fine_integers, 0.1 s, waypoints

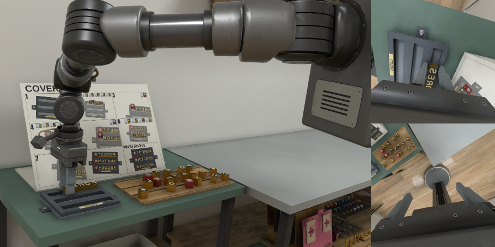R 316 8 451, 0 0 -100, 0 -100 0, 110. L 463 601 32, 0 0 -100, 95 31 0, 28. Camera -509 710 430, 90 -39 -21, -37 -92 10
31640,771,45117,-31415,22,-2,11000,46340,60141,3175,18439,25392,-1,2824

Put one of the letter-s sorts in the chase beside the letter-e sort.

31730,762,45125,-31415,31,0,11000,46398,60120,3100,18608,25336,16,2893
